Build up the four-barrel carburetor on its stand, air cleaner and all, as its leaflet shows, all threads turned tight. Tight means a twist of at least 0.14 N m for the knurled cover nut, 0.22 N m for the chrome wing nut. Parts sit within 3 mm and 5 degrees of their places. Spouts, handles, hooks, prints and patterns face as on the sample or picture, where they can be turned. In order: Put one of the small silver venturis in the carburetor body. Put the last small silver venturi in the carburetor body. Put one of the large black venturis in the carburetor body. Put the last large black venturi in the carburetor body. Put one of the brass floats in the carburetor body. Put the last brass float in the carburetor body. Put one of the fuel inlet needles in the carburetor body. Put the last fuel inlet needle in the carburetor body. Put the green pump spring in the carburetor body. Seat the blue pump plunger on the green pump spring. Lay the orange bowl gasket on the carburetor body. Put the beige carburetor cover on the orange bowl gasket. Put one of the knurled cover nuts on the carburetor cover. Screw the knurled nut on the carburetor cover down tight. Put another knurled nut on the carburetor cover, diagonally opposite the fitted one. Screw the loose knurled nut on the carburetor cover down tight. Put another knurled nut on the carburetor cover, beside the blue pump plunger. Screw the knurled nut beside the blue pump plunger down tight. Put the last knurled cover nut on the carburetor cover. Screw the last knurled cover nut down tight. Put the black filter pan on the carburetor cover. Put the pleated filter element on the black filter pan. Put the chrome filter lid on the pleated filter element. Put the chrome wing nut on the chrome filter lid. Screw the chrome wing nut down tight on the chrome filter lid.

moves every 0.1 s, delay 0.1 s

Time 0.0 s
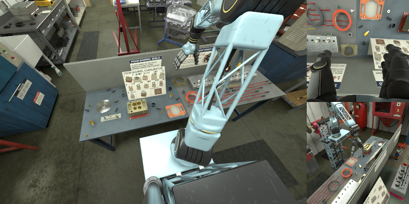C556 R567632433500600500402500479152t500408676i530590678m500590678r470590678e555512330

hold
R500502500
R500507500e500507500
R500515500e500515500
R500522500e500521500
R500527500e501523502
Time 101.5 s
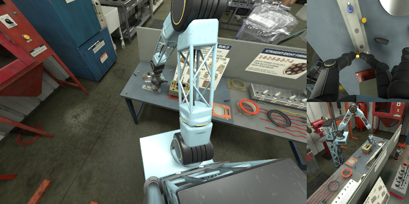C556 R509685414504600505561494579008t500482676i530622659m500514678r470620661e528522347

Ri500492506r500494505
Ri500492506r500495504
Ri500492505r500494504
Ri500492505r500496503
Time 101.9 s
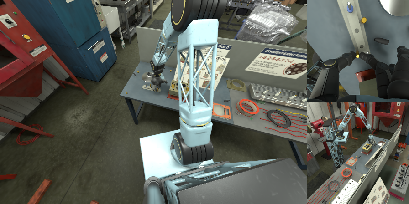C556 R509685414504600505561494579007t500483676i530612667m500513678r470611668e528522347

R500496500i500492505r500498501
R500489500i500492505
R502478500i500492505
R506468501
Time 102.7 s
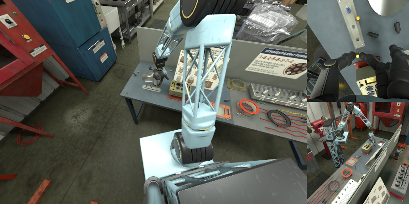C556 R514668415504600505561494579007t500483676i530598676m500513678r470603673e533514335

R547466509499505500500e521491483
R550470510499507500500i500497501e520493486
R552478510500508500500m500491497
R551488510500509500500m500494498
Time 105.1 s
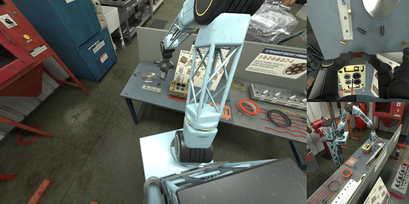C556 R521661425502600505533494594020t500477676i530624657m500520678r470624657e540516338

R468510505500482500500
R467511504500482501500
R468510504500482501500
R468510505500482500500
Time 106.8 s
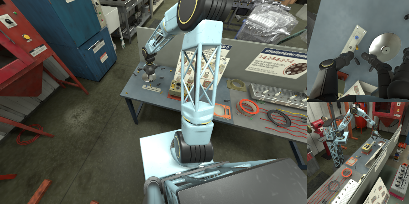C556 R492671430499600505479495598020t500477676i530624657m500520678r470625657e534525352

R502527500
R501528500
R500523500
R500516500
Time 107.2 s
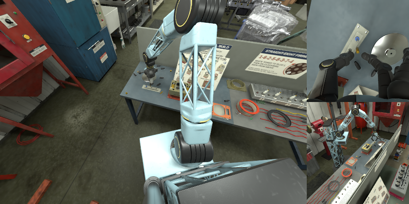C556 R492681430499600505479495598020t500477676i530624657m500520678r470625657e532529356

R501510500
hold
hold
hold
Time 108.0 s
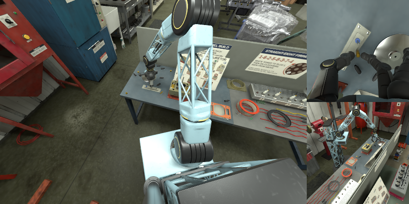C556 R492685430499600505479495598015t500480676i530624657m500518678r470625657e531531358

Rt500505500m500496500
Rt500505500m500496500
Rt500501500m500499500
Rt500503499i500499501m500495498r500498502
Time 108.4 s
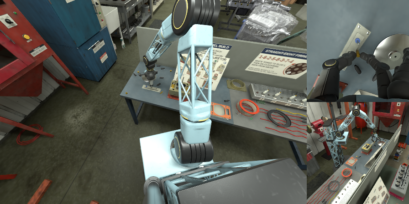C556 R492685430499600505479495598009t500484676i530624657m500516678r470625657e531531358

Rt500505497i500497503m500490496r500493506
Rt500507497i500494505m500488495
Rt500507497i500492506r500492506
Rt500508497i500492506m500488495r500492506
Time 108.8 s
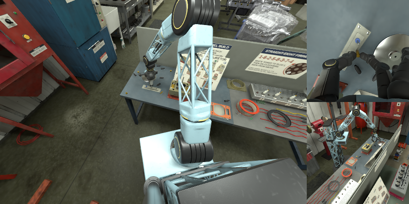C556 R492685430499600505479495598007t500484676i530621660m500515678r470619662e531531358

Ri500492506r500492506
Ri500492505r500492505
Ri500492505r500492505
R500497500i500492505r500492505
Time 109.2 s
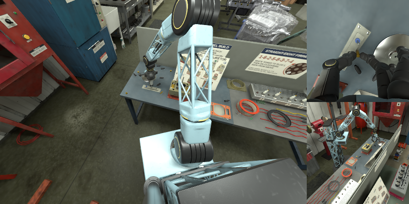C556 R492685430499600505479495598007t500484676i530610667m500514678r470608669e531531358

R500492500i500494504r500492505
R502484500500502500500i500494504r500492505
R507476499500506500500i500494504r500493504
R515470498500511500500i500493504
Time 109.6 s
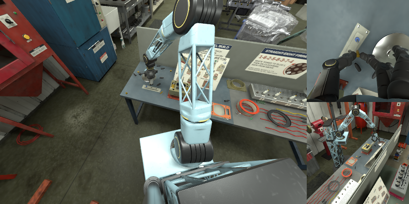C556 R493681430499600505481495598007t500484676i530603672m500515678r470600674e532529356

R524468497500515500500i500493504
R531470496500518500500
R535472495500519500500
R537474495500519500500
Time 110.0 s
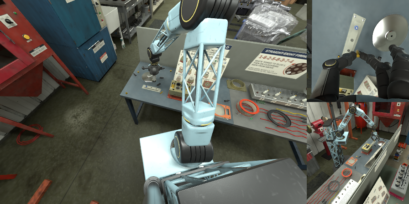C556 R505667428500600506506494600007t500484676i530596676m500515678r470597676e536520345

R539477494499518500500
R540479494499518500500
R540479495499519500500
R540479495500519499500
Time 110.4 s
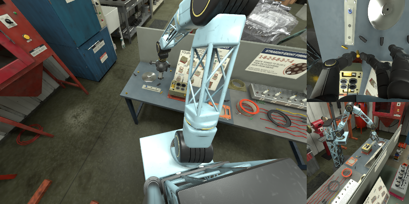C556 R521658426501600505532494594007t500484676i530596676m500514678r470597676e540515336

R540480495500518499500e511490483
R541482494499518499500e511492484
R543485494499518500500
R541492495500518500500
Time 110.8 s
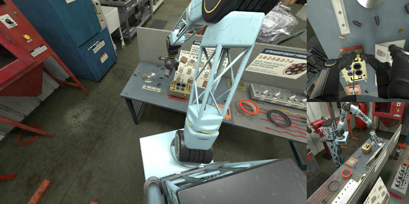C556 R535651424503600505553495585007t500484676i530596676m500514678r470597676e543512330

R539500495500519500500
R530511496500516499500
R518519498499511499500
R506519499500506499500
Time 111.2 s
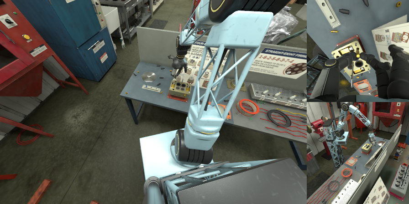C556 R549652422504600504572494570007t500484676i530596676m500515678r470597676e546511328

R501514500500502500500
R500507499
hold
hold
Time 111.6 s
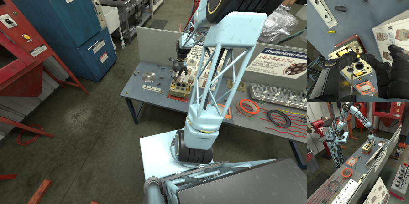C556 R551658422504600504574495567007t500484676i530596676m500515678r470597676e546512332

hold
R499500500
R499502500
R500504500
R501506499
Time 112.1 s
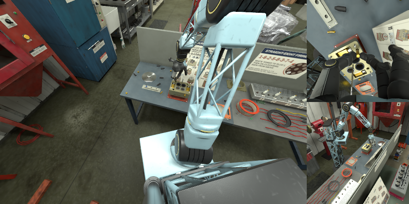C556 R550658422504600504574494567007t500484676i530596676m500515678r470597676e546513332

R501506499
R500506500
R499506500
R500506500
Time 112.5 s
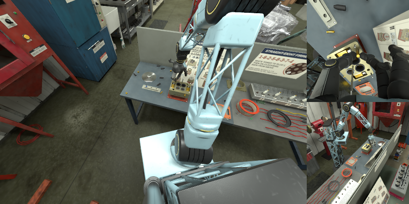C556 R551661421504600504574495567007t500484676i530596676m500515678r470597676e546513333

R500506500
R500506500
R500505500
hold
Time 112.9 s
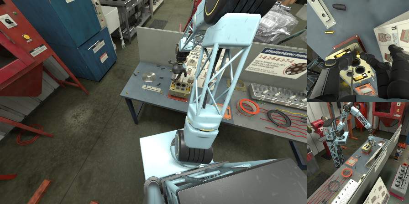C556 R550663421504600504574495567007t500484676i530596676m500515678r470597676e546514335

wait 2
Rt500504499m500494498
Rt500499500m500499500
Rm500501500
hold
Rt500499500m500501500
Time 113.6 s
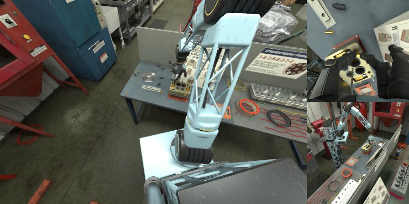C556 R551664421504600504574494567009t500483676i530596676m500516678r470597676e546514335

Rm500501500
Rt500498500m500502500
hold
Rt500498500i500512494r500511494
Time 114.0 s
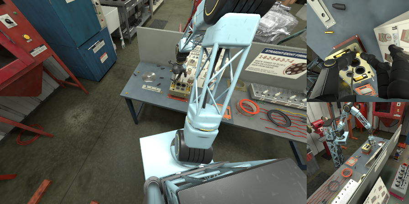C556 R551664421504600504574494567012t500482676i530596676m500517678r470597676e546514335

Rt500498500i500519489r500516490
Ri500519489r500516490
Ri500515489r500514490
Ri500512491r500513490
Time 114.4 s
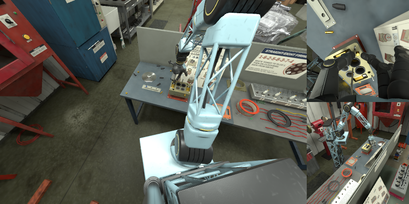C556 R551664421504600504574494567015t500480676i530614666m500518678r470612667e546514335

Ri500506495r500510492
Ri500503497
R500497500i500505496r500503497
R500493500i500504496
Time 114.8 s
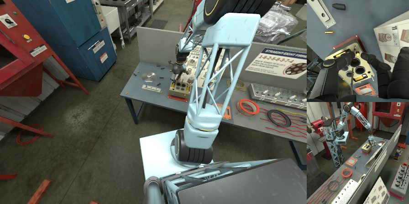C556 R551664421504600504574494567015t500480676i530621661m500518678r470623658e546514335

R500490500
R500491500
R500494500
hold
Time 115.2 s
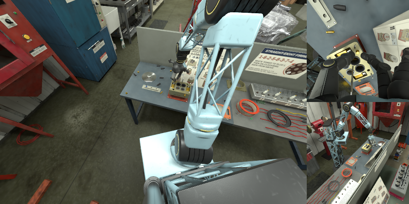C556 R551660421504600504574494567015t500479676i530624657m500518678r470624657e546513333

R500499500
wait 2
Rt500496501m500504501
Rt500479506m500521505
Rt500458507m500546506
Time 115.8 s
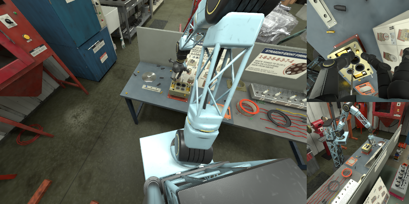C556 R551660421504600504574494567018t500478677i530625657m500520679r470624657e546513333

Rt500440501m500562500
Rt500446496m500553495
Rm500533493
Rt500480495
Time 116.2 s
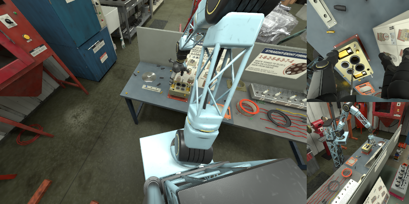C556 R551660421504600504574494567145t500417680i530625657m500586680r470624657e546513333

Rt500489496
hold
R500498500t500498498
R500494500t500499499
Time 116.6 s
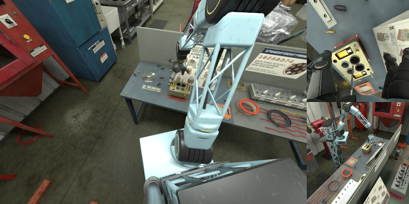C556 R551660421504600504574495567152t500408677i530625657m500590678r470624657e546513333

R499489501500498499500
R497483503499494498500
R493481508498489497500t500503500m500496500
R489480515498485497500t500507500m500493500
